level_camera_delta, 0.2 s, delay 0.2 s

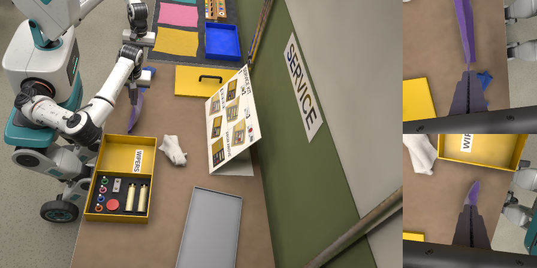R -151 936 914, -2 99 14, -100 -2 -2, 2. L -156 935 1126, -1 100 -7, -100 -1 -2, 2. Base. Camera 1131, 10 77 63, 99 -13 0

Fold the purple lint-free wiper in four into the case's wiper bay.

R541443497500500500498 L540443497500500500498 B500500500
